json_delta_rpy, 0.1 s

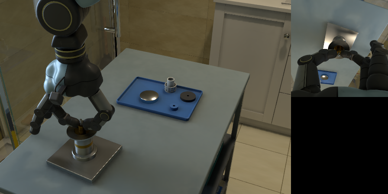R 755 264 945, 0 0 -100, 95 31 0, 8, tips 0 -19 158, 30 99 175, 0 13 160, -30 99 175. Camera 289 726 1462, 44 -70 -57, -85 -53 0

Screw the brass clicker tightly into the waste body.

{"arm": {"position": {"x": 0.1, "y": -0.5, "z": 0.0}, "rotation": {"roll": 0.0, "pitch": 0.0, "yaw": -10.5}, "grip": 0.00}}
